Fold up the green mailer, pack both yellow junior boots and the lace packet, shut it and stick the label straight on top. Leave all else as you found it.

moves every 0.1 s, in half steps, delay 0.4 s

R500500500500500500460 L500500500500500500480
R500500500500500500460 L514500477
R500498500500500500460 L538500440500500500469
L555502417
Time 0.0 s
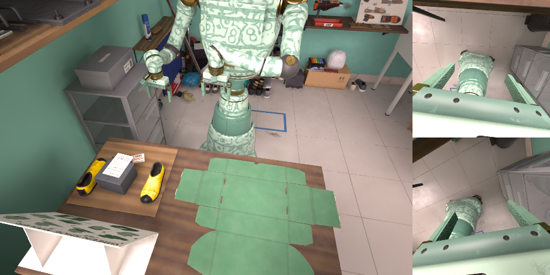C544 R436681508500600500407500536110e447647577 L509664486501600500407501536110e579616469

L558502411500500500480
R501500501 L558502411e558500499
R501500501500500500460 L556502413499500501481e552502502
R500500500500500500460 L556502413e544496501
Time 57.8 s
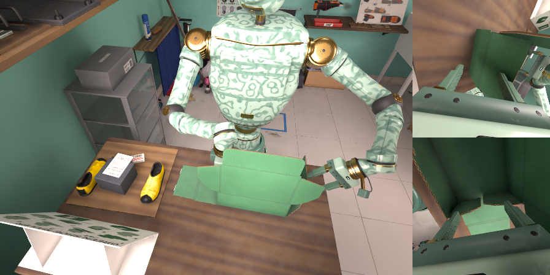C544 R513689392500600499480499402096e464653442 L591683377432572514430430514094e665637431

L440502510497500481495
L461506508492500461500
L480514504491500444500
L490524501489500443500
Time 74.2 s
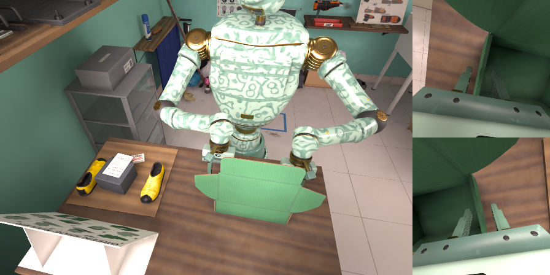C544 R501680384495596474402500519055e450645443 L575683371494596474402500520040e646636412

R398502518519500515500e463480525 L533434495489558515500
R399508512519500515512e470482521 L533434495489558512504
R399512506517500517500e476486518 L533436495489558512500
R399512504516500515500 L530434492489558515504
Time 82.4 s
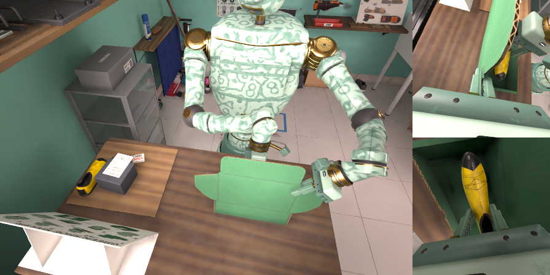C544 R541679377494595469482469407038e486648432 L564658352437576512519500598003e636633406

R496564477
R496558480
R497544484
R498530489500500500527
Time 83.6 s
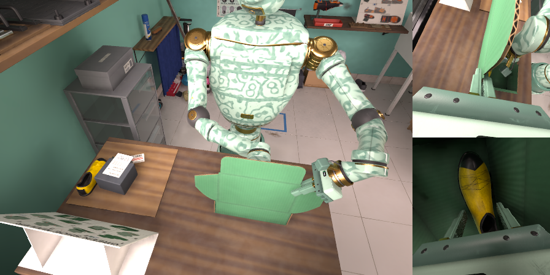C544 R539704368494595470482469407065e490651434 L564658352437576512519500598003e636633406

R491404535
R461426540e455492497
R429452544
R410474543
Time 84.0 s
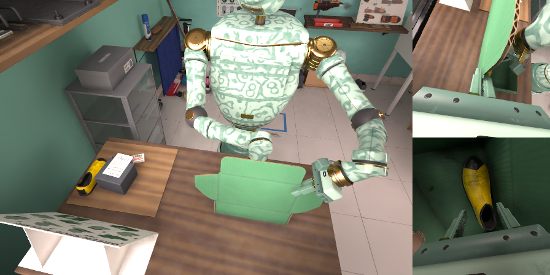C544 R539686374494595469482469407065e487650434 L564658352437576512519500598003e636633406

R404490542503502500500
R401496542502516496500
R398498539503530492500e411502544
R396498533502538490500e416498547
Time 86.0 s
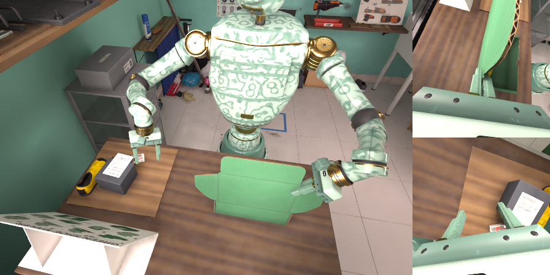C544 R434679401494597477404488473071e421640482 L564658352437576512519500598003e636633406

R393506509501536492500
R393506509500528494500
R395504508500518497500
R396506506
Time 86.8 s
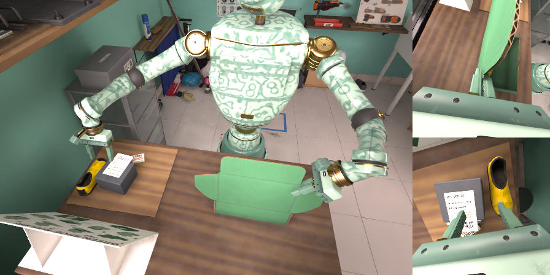C544 R387681405497598480401500517071e419635482 L564658352437576512519500598003e636633406

hold
hold
R501498501
R496516498500500500497
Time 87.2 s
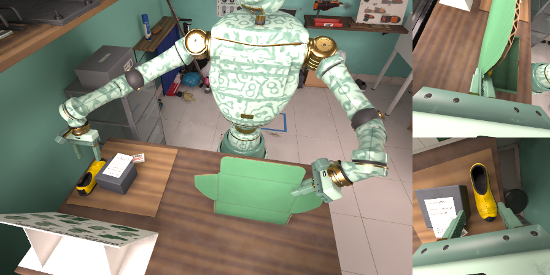C544 R379682406497598480402500517071e419634478 L564658352437576512519500598003e636633406

R485548489
R484570485
R491574487
R498564491
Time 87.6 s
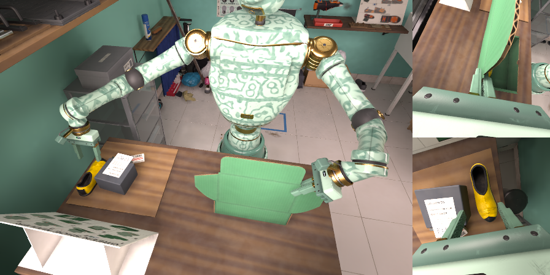C544 R379683406497598480402500518068e420634477 L564658352437576512519500598003e636633406

R499546496
R500526497
R499510499
R500502500
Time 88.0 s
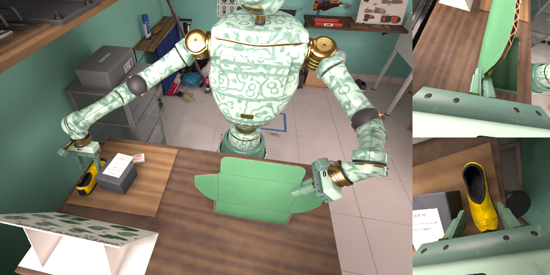C544 R376700403497598480402501517068e424638469 L564658352437576512519500598003e636633406

hold
R501498501499500501460
R500498500499500501460
R499498501500500500460
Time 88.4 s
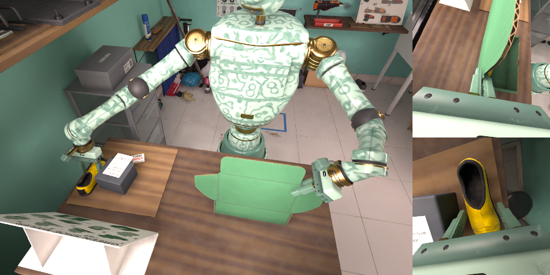C544 R376702403497598480402500517068e425638467 L564658352437576512519500598003e636633406

R500498500500500500490
R500498500500500500490
R501498501500500500490
R501498501500500500490
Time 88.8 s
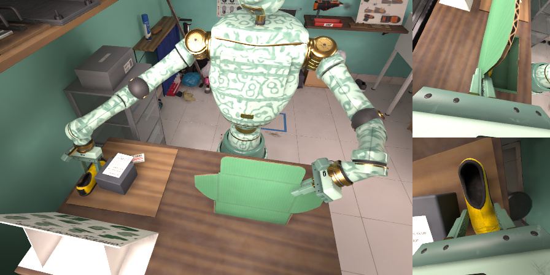C544 R376702403496598479402500517050e425639468 L564658352437576512519500598003e636633406

R500498500500500500490
R500498500500500500490
R501498501500500500490
R500498503500500500490
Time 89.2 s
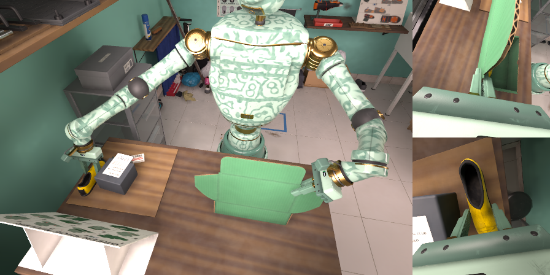C544 R376702403496598479402500517044e425639468 L564658352437576512519500598003e636633406

R500498500500500500490
R500498500
hold
R500474503
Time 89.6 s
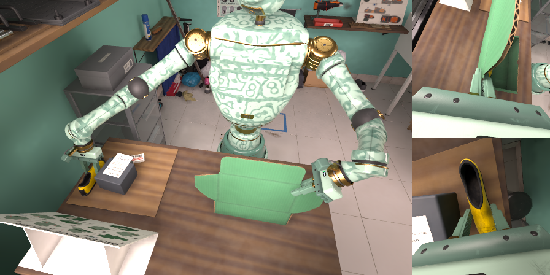C544 R376702403496598480402500517041e425639468 L564658352437576512519500598003e636633406

R502430506
R505398509
R509388510
R528400507
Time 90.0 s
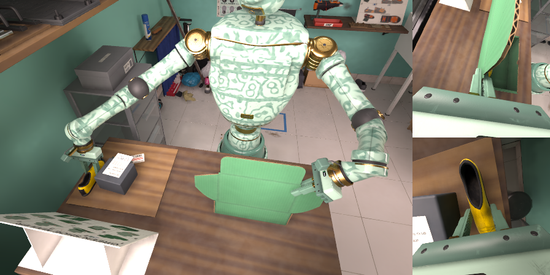C544 R376700403496598480402500517040e425638469 L564658352437576512519500598003e636633406

R559422504
R586450501501492499500
R601478499501476499500
R608494495500464497500
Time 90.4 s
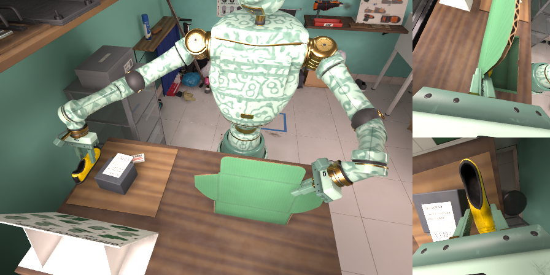C544 R379678404496598479402499518040e420633477 L564658352437576512519500598003e636633406

R611498496500456497500
R611498496500454497500e507516502
R611498496500454497500e510520494
R612498494501452499500
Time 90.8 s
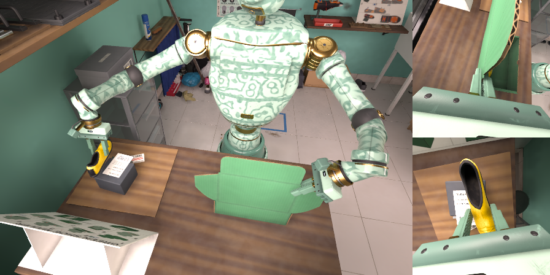C544 R400672403498598479400499502040e418633484 L564658352437576512519500598003e636633406

R612498497501452499500
R611498496499454499500
R611498496499454499500
R612496494501452499500e524524458
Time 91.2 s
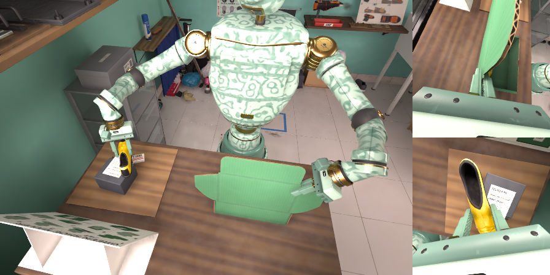C544 R427671402507598481407499463040e420636482 L564658352437576512519500598003e636633406

R612496494501452499500e530524452
R611498496499454499500e533520450
R609498494499454499500e536518447
R610502491501454499500e542518442
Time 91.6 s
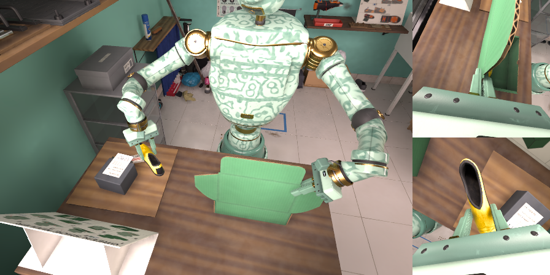C544 R451671400513598485426500433040e423640475 L564658352437576512519500598003e636633406

R607504488500454500500e549518438
R607506485500456500500e558520438
R607508485499456499500
R607510483499464499500
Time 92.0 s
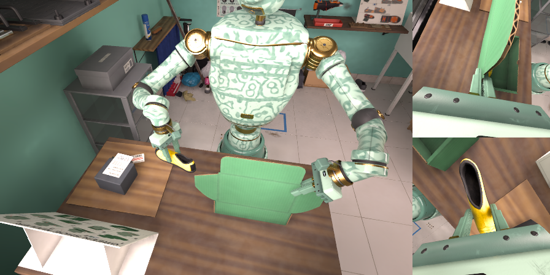C544 R476672398518598491454500411040e431644463 L564658352437576512519500598003e636633406

R607510483
R606508484e575514455
R606508484e582516460
R607510483e584512463
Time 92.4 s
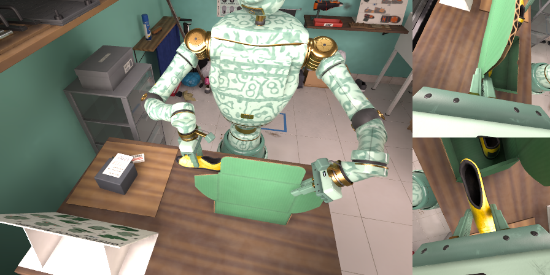C544 R496674394520598496480500402040e445648449 L564658352437576512519500598003e636633406

R606510481e586506467
R606510481e590504472
R607510483e592500477
R583506488e573498486
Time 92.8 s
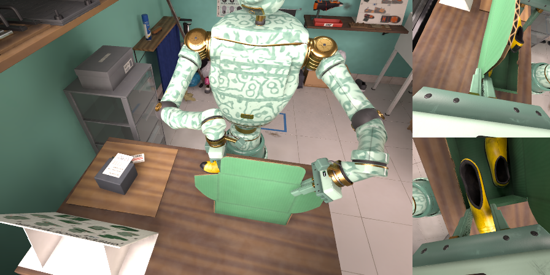C544 R520676390520598497481500402040e462650439 L564658352437576512519500598003e636633406

R539502495
hold
hold
hold
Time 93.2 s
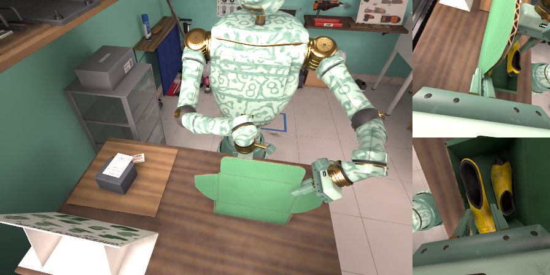C544 R543678386520598496482500402040e481650434 L564658352437576512519500598003e635633406

hold
hold
R497500500
hold
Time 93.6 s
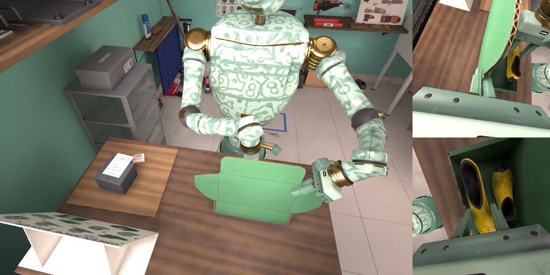C544 R543679386520598496481500402040e482650434 L564658352437576512519500598003e636633406

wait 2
R500526500
R500554500500498500500
R500564500
R500562500
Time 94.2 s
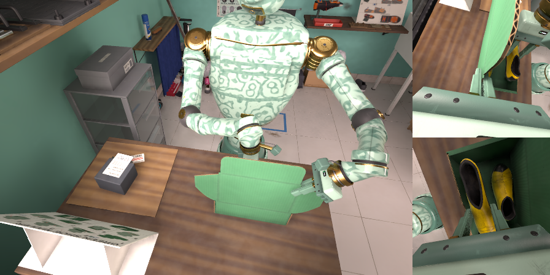C544 R542679385520598496481500402040e482650434 L564658352437576512519500598003e636633406

R500562503
R501560501
R500548500
R500532500500500500518
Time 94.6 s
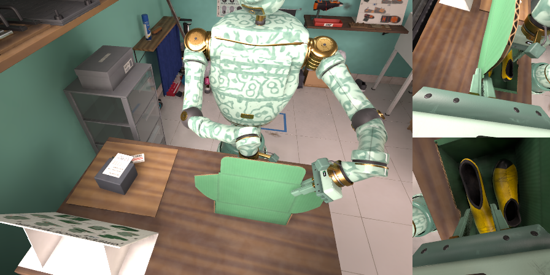C544 R542694385520598497482500402040e484656439 L564658352437576512519500598003e636633406

R500514500
hold
hold
hold
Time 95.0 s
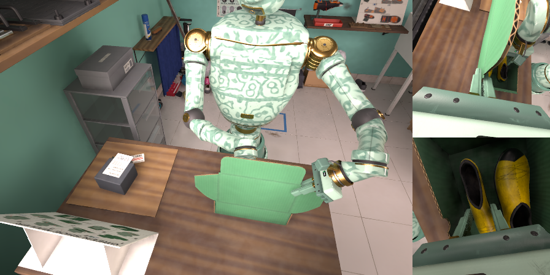C544 R542703385520598497482500402051e485659442 L564658352437576512519500598003e636633406

hold
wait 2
R501498501
hold
hold
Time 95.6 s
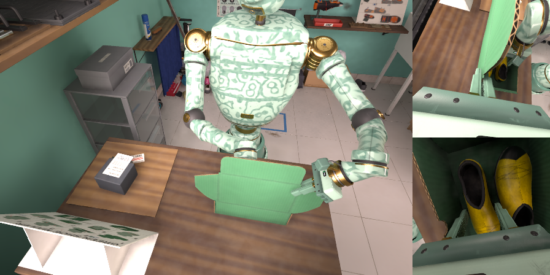C544 R542703385520598497482500402058e485659442 L564658352437576512519500598003e636633406

hold
R500454503
R499410501
R493396501e488468471
R481402503
R450426507
R419454511500502500500
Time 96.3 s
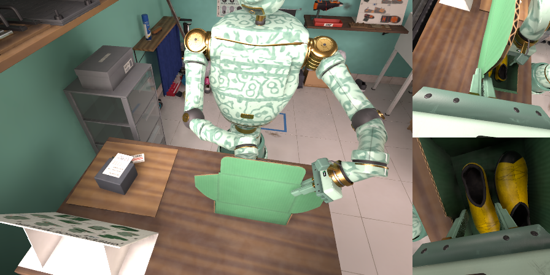C544 R542691385520598496482500402058e484657439 L564658352437576512519500598003e636633406

R401476512500508500500e417494518
R396490515503514500507e417500530
R396496515501522499500e417502539
R393498515500528500510e418500543
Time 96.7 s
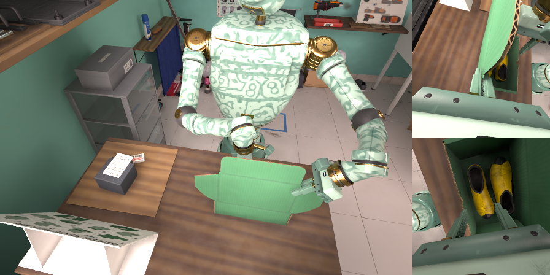C544 R532678387521598495481499402058e473651436 L564658352437576512519500598003e636633406

R394498516500532500500e422498548
R395498518500534500509e427494554
R395500518500534500500e431492558
R397500519500532500509e437492558
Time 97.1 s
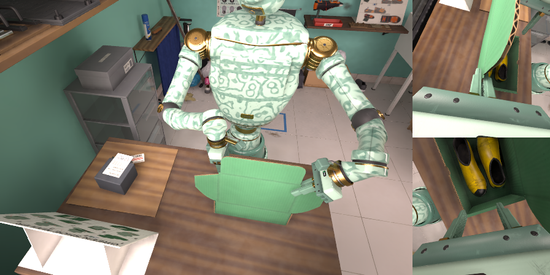C544 R507676391520598491463499407075e455651445 L564658352437576512519500598003e636633406

R397500522500532500500e442492562
R399502525500532500509e446490566
R400504532500532500500e449488572
R404504539499532499508e451486578
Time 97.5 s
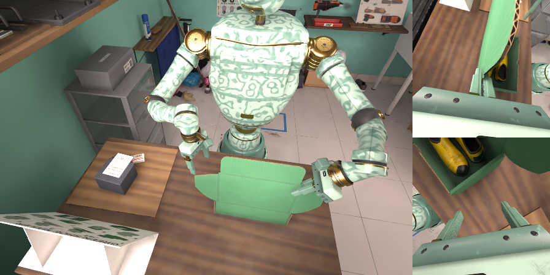C544 R484676395518597485441499420093e440650458 L564658352437576512519500598003e636633406

R408506547499532499500e454482584
R409508551500532500500e459476587
R410508553500532500500e463470588
R412508554500532500500e469464589
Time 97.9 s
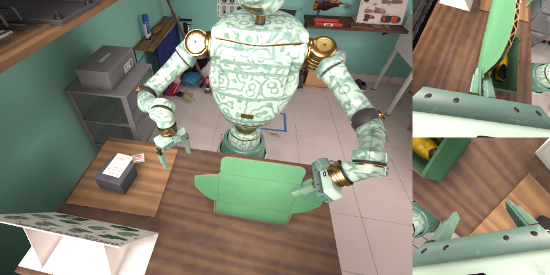C544 R462677403515597480422499437110e429648474 L564658352437576512519500598003e636633406

R410508555500532500500e475460586
R409508554500532500500e481460581
R410508553500528500500e491470575
R410508553501520499500e503488567
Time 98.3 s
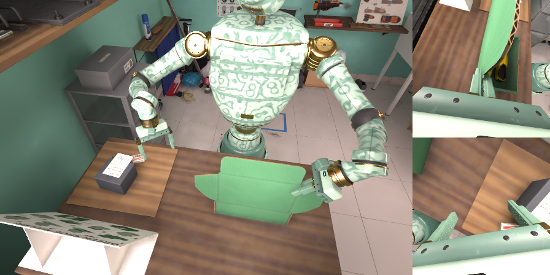C544 R445678413511597477411499455110e421641494 L564658352437576512519500598003e636633406

R410510553501510499500e513506558
R416510550500504500500e518516545
R450506534
R485504513
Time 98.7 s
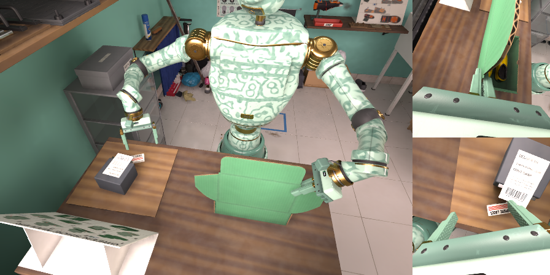C544 R425680425507597475403500474110e419635511 L564658352437576512519500598003e636633406

hold
hold
hold
hold
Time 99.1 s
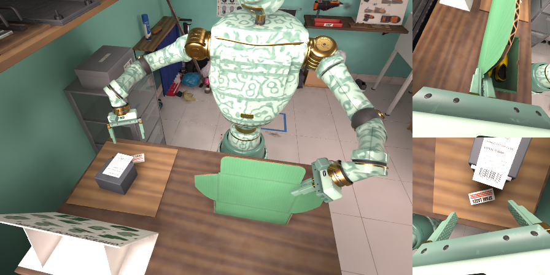C544 R414681432507596474403500476110e422638517 L564658352437576512519500598003e636633406

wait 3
R503530492500500500497
R505562485500500500496
R505572482
R505572482500498500500e522546480
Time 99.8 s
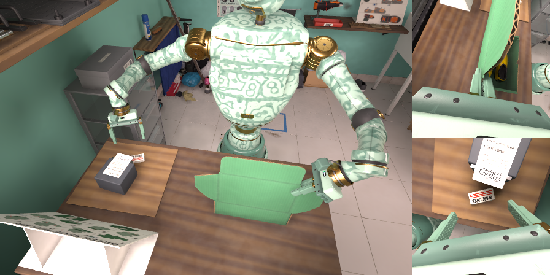C544 R414681432506597475403500476110e422638517 L564658352437576512519500598003e636633406

R504568483e525548480
R505562485
R505546490
R505530493
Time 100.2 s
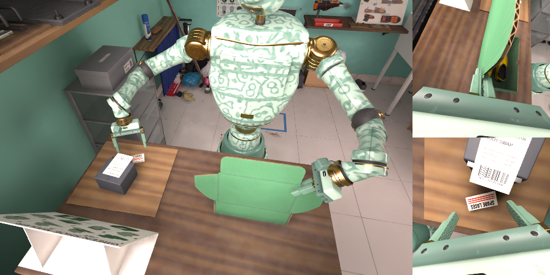C544 R414696428507597476403500475106e425645513 L564658352437576512519500598003e636633406

R502514496
hold
hold
R501502501500500500470
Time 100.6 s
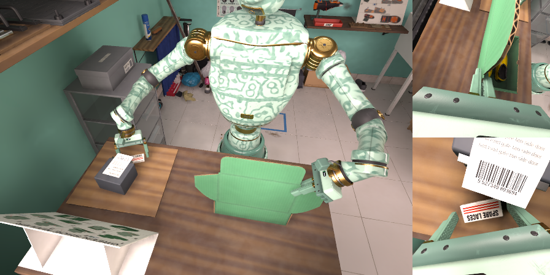C544 R415707425507597475403500475106e429652510 L564658352437576512519500598003e636633406

hold
hold
hold
hold
R500502500500500500492
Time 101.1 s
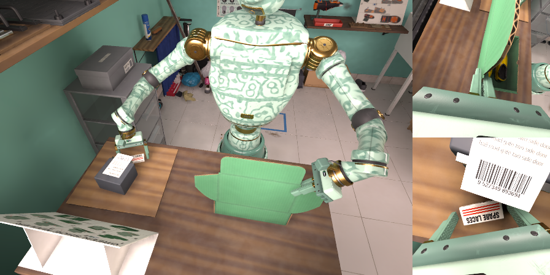C544 R415707425506597475403500475087e429652510 L564658352437576512519500598003e636633406

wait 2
R496458514
R493414525e470450529
R493394528e467440529
R499398523e470440521
R520414493501496499500
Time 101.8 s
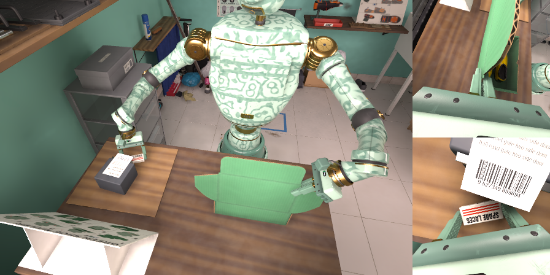C544 R415704426506597475403499475083e428650511 L564658352437576512519500598003e636633406

R544436459501492499500
R561460436499480499500
R567480425499470499500e488496420
R571490424499466499500e508534410
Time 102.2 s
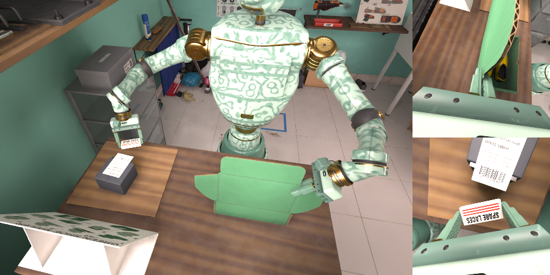C544 R417681428506597475404499473083e421637515 L564658352437576512518500598003e636633406

R578492423499464499500e521546406
R588494436497464500500e527542412
R595494451497466500500e529536424
R600496462499466499500e533530431
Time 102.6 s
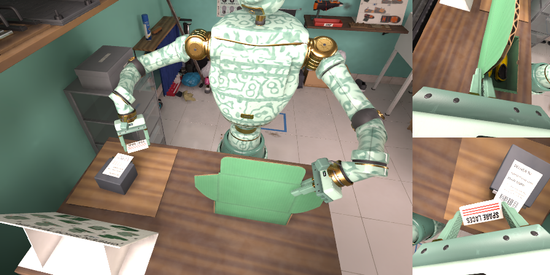C544 R430678414511597478410500456083e418635498 L564658352437576512519500598003e636633406

R603498468500464500500e535526434
R602500471500464500500e538524434
R602500471499466499500e542522433
R602498471499466499500e548518434
